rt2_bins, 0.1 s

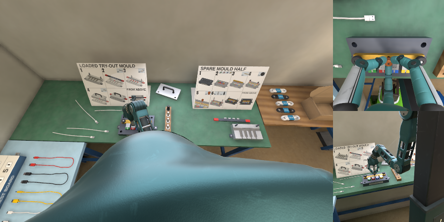R 460 96 69, 1 1 -100, -71 -70 -1, 11, tips 0 -13 151, 12 7 151, -12 7 151. Base. Camera 92 -15 821, 45 -11 -89, -24 -97 0

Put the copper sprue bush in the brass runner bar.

0 128 128 127 128 128 128 225 128 128 128 128 128 128 128 128 128 128 128 128
